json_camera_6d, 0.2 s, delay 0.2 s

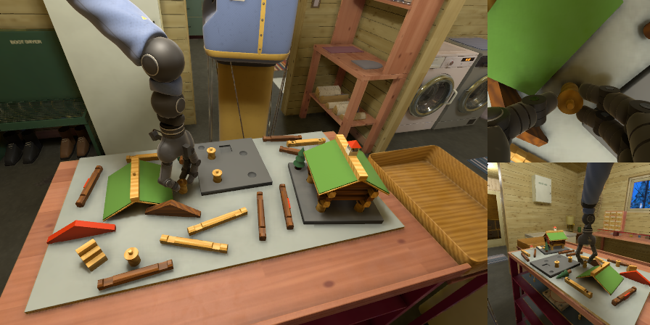R -191 56 759, -5 76 65, 53 -54 66, 22, tips 0 -24 177, 15 21 178, -15 20 178. Base. Camera 617, 5 -76 -65
{"arm": {"position": [-0.191, 0.056, 0.759], "rotation": [-0.849, -0.374, 0.373, 0.526, -0.536, 0.660], "gripper": 0.022, "thumb": [0.000, -0.024, 0.177], "index": [0.015, 0.021, 0.178], "middle": [-0.015, 0.020, 0.178]}, "base": [0.000, 0.000, 0.000]}

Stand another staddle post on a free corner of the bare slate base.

{"arm": {"position": [-0.180, 0.010, 0.722], "rotation": [-0.850, -0.374, 0.372, 0.525, -0.537, 0.660], "gripper": 0.008, "thumb": [0.000, -0.017, 0.175], "index": [0.015, 0.016, 0.176], "middle": [-0.015, 0.016, 0.177]}, "base": [0.000, 0.000, 0.000]}
